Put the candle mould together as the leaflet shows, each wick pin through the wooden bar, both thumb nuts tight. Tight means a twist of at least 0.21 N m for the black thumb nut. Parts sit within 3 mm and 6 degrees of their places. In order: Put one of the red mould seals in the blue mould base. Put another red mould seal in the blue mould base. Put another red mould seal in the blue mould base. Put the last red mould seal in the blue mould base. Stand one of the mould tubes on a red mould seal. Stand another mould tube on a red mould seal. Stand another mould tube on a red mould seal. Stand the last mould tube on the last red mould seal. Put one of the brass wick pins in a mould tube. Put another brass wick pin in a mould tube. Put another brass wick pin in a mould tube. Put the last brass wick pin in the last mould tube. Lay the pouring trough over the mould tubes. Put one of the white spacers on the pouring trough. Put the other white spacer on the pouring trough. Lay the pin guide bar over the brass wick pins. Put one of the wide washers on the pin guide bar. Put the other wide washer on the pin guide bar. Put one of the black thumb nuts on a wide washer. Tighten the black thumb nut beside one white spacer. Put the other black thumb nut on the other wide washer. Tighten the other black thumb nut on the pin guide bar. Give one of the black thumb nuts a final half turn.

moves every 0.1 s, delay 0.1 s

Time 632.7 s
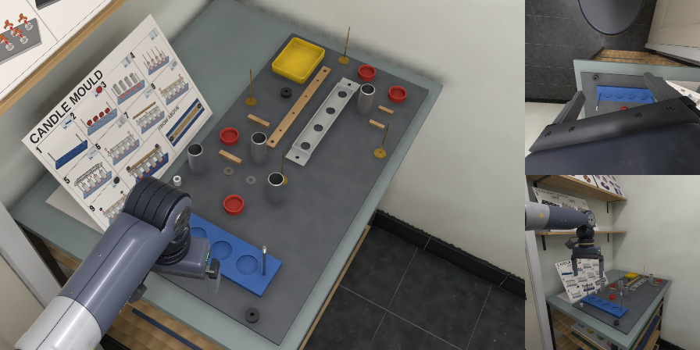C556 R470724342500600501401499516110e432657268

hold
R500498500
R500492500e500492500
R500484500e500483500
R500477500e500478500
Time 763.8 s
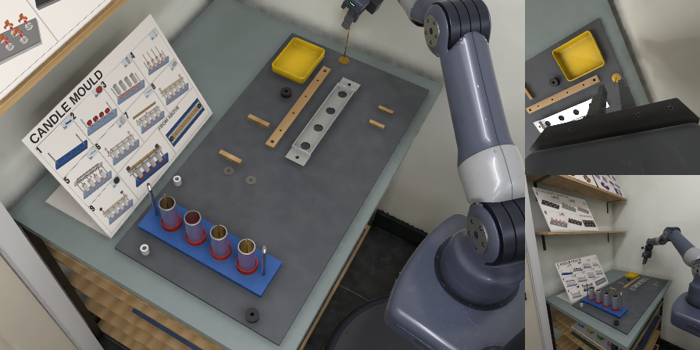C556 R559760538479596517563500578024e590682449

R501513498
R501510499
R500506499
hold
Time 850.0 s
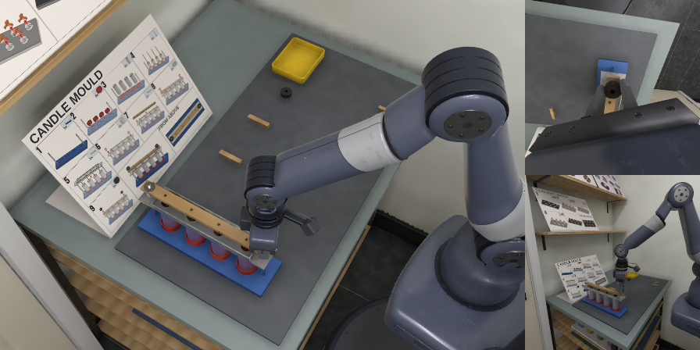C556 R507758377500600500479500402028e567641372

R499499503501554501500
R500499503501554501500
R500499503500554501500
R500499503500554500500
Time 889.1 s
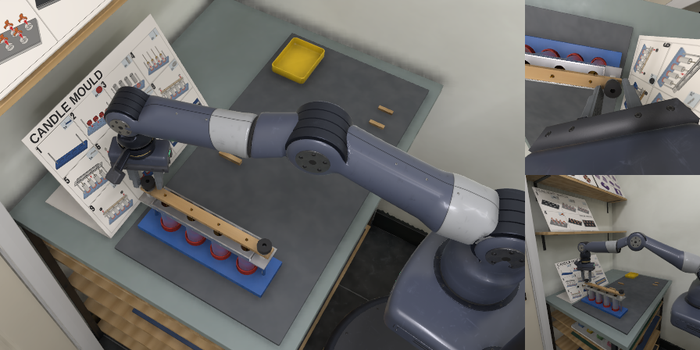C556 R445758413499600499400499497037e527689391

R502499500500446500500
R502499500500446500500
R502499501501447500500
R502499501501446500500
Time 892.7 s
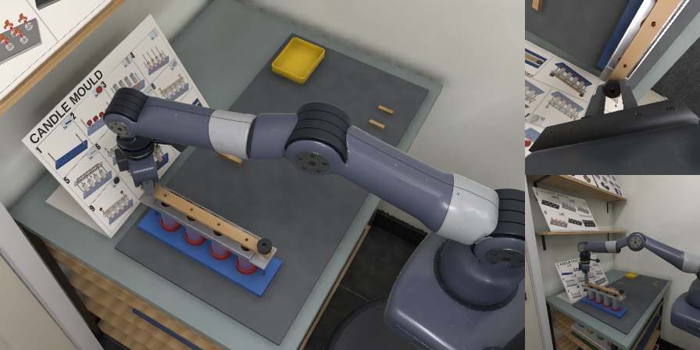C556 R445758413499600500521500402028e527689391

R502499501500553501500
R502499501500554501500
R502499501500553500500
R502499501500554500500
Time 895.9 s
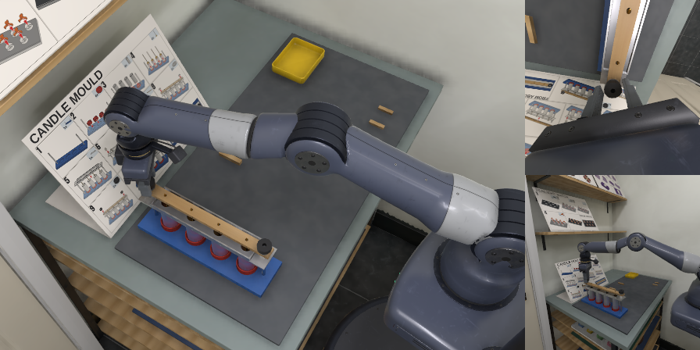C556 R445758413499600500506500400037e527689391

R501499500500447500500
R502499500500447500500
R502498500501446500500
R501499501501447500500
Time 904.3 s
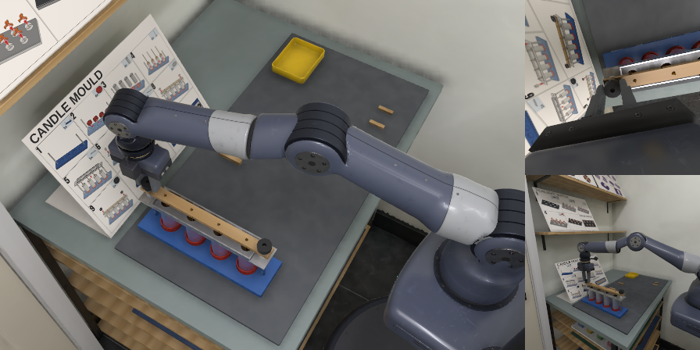C556 R445758413500600501585501448028e527689390

R502498501500554501500
R502498501500553501500
R502498501500554501500
R502498501501553501500
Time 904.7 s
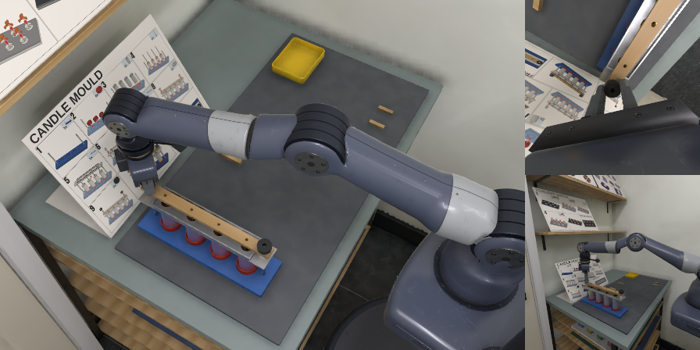C556 R445758413500600500521500402028e526690391

R502498501501553501500
R502498501501554501500
R502498501500554501500
R502498501500553501500
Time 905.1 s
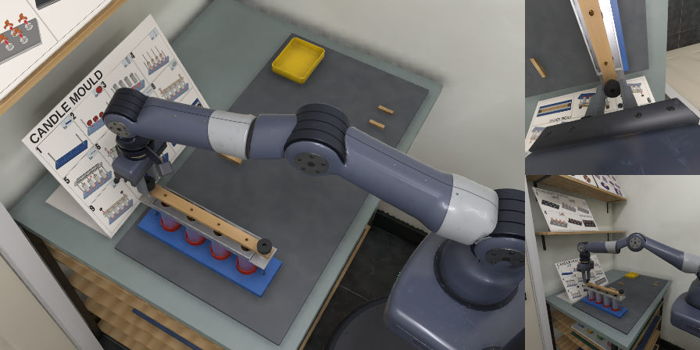C556 R445758413500600500445500417028e526690391

R502498501500553501500
R502498501500554501500
R502498501500554501500
R502498501500553501500
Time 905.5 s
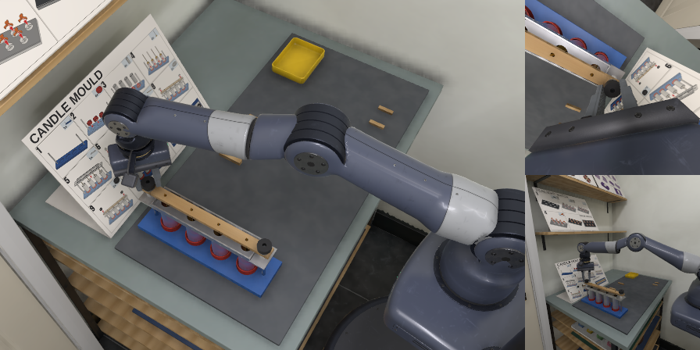C556 R445758413500600500402500481028e526690391

R502498501500554501500
R502498501500554501500
R502498501500554501500
R502498501500554501500
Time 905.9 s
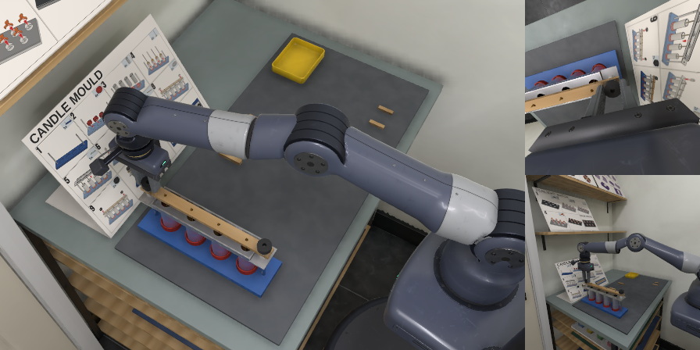C556 R445758413500600499418500557028e526690391

R502498501500554501500
R502498501500546501510
R502498501501509500509
R502498501501469500500
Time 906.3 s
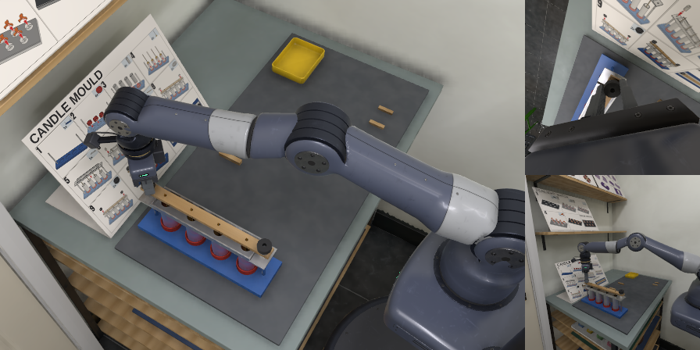C556 R445758413499600499480501598030e527689391

R501499499500450500500
R501499500500446500500
R502499500500447500500
R502499500500447500500
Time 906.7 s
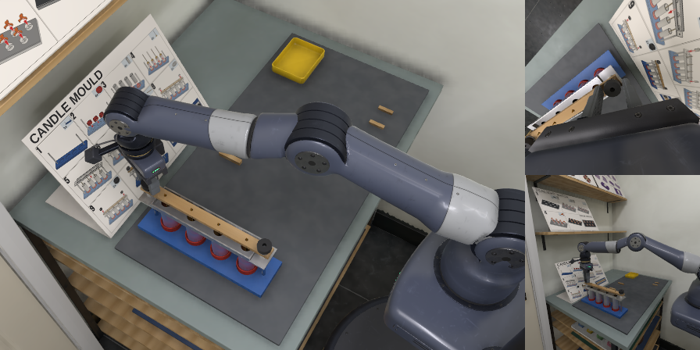C556 R445758413499600500428500569037e527689391

R501498500500447499500
R501499500500447499500
R501499500500447500500
R502499500500447500500
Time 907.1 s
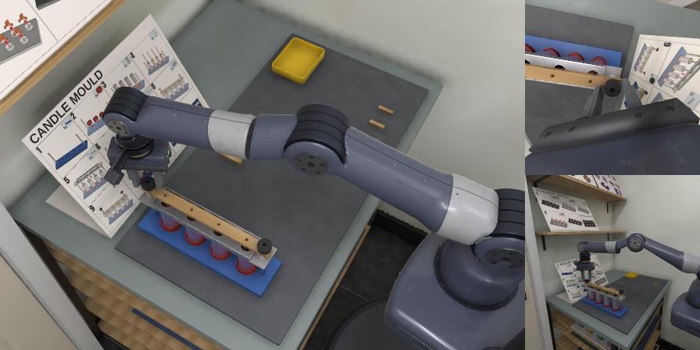C556 R445758413500600500400500497037e526690391

R502499500500446500500
R502499500500446500500
R501499501500446500500
R501499501501447500500
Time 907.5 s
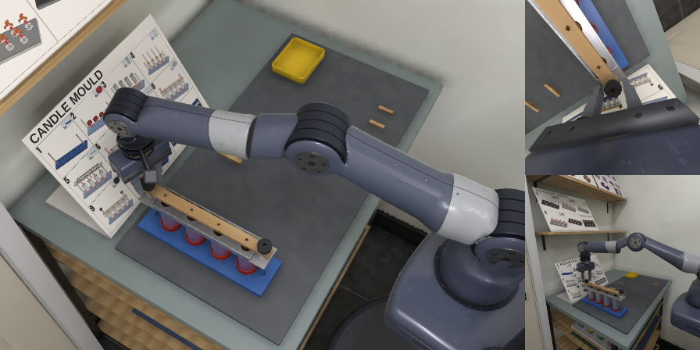C556 R446758413500600500432500426037e527689391

R502499500501447499500
R502498500500446499500
R501499500500446499500
R501499500500446500500
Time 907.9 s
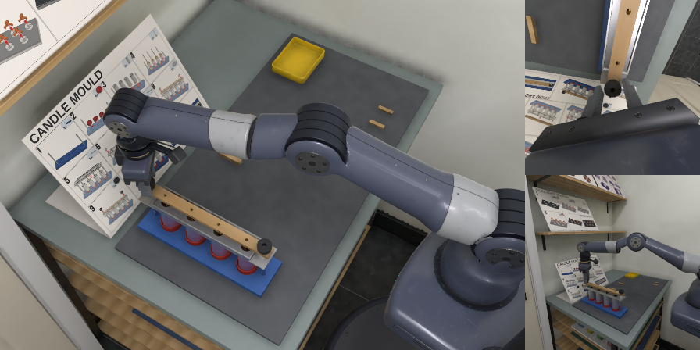C556 R445758413500600501506501400037e527689391

R502499500500447500500
R502499501500447500500
R501499500500447500500
R501499500500447500500
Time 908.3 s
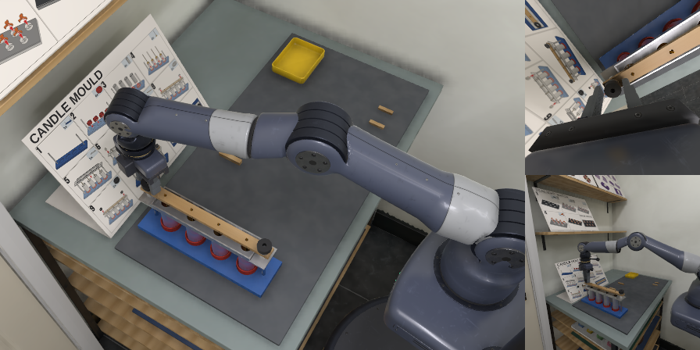C556 R446758413499600500576501435037e527689391

R501499500501446500500
R502499500501447500500
R502498500500446500500
R501498500500447499500
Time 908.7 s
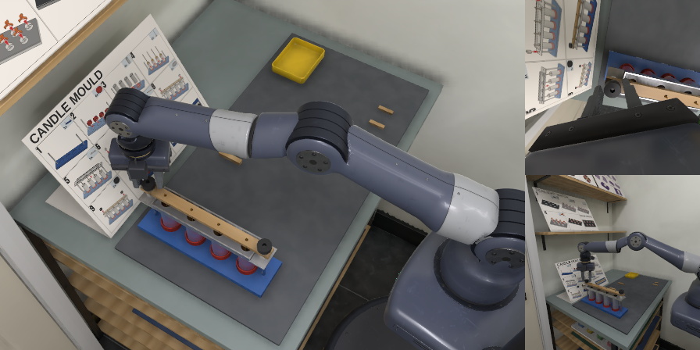C556 R445758413499600501600501509037e527688390

R501499500500447499500
R501500500500450500500
R502499500500469500500
R502498500500489500500
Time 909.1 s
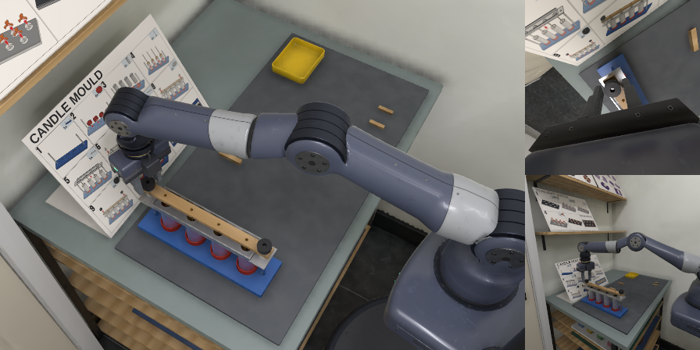C556 R445758413499600500564501576037e527689391

hold
hold
R501499500500523501484
R501499500500546501500
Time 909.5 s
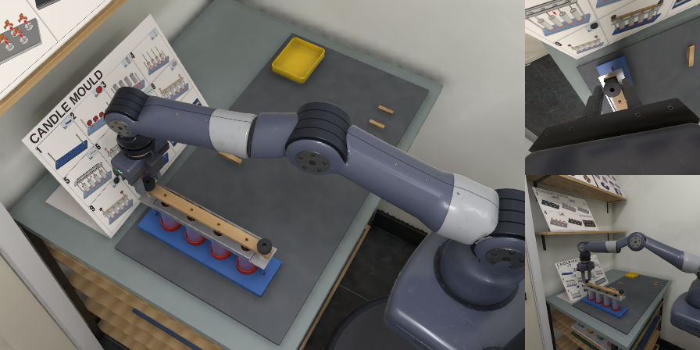C556 R445758413499600500557501582037e527689391

R502499500500555500500
R502499501500555500500
R502499501500555501500
R502499501500556501500
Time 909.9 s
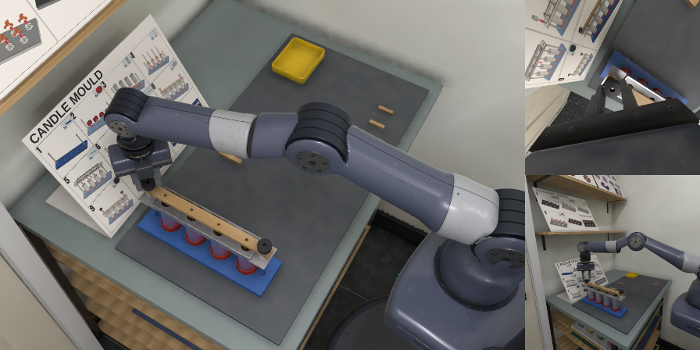C556 R445758413499600500597501523028e527689391

R502499501499556501490
R502499501499555501500
R502499501500554501500
R502499501500555500500
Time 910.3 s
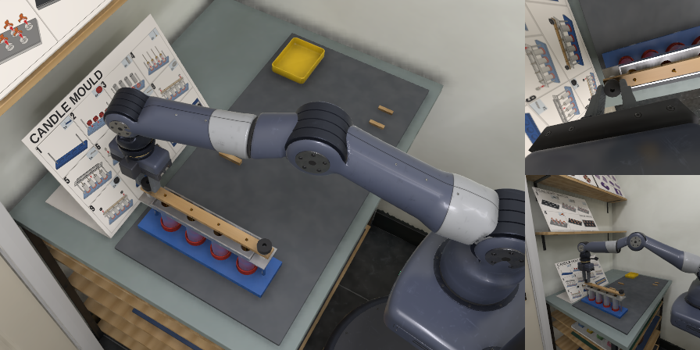C556 R445758413499600500583501444028e527689391

R502499501500555500500
R502499501500553501500
R502499501500541501500
R502499501500527500500
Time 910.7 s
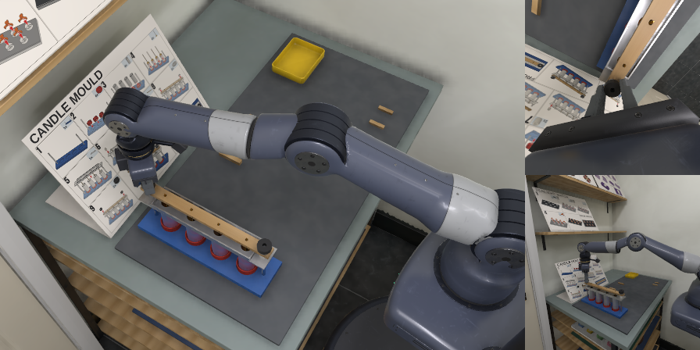C556 R445758413499600500518500402028e527689391

R501499500500498500500
hold
hold
hold
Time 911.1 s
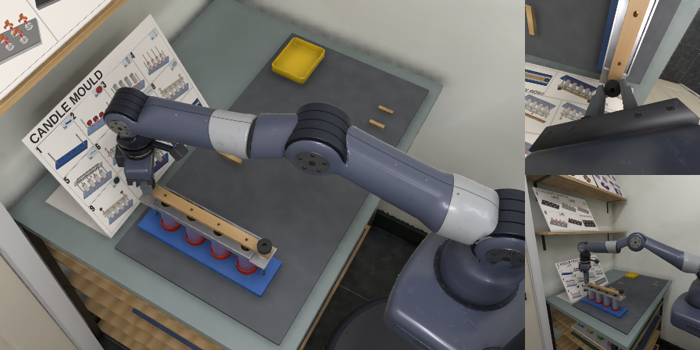C556 R445758413499600500505500400028e527689391

hold
R501499500500508500500
R501499500500517501500
R502499500500522501500
R502499500500523500500
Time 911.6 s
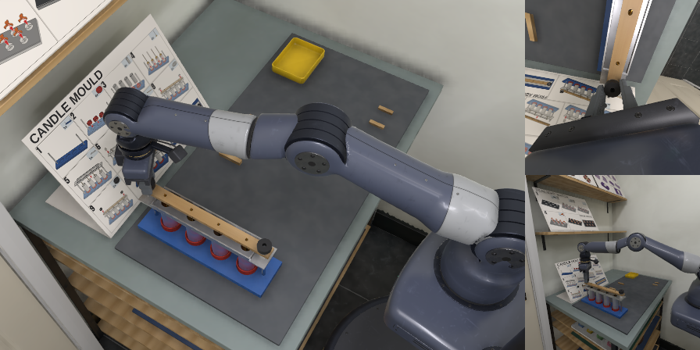C556 R445758413499600500495500400028e527689391

R502499500500524500500
R501499500500523500500
R501499500500515500500
hold
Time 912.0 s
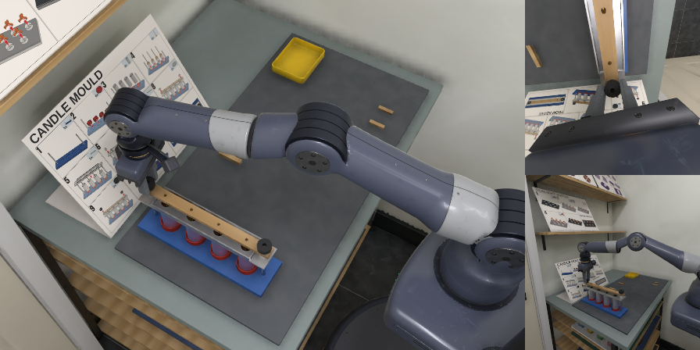C556 R445758413499600500463500407029e527689391

hold
R502499500
hold
R502499500500504500500
R502499500500510501500
R502499500500515501500
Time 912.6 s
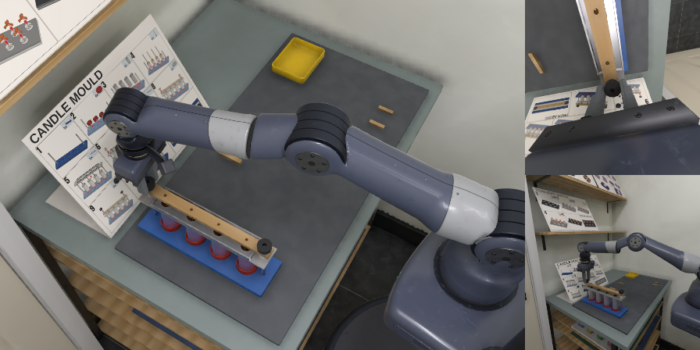C556 R445758413499600500458500409029e527689391

R501499500500516500500
R501499501500512500500
R501499501500506500500
hold
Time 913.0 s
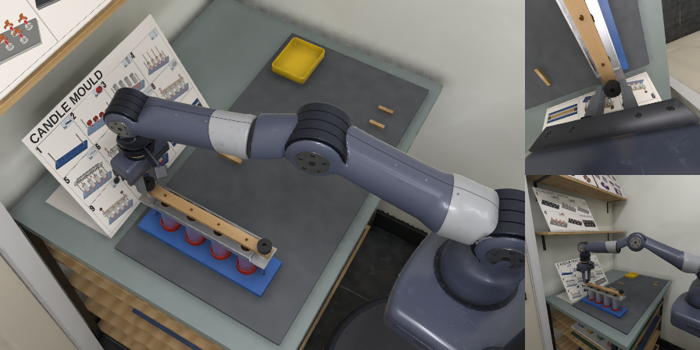C556 R445758413499600500441500419029e527689391

hold
R502499500500507500500
R502499500500513500500
R501499500501515500500
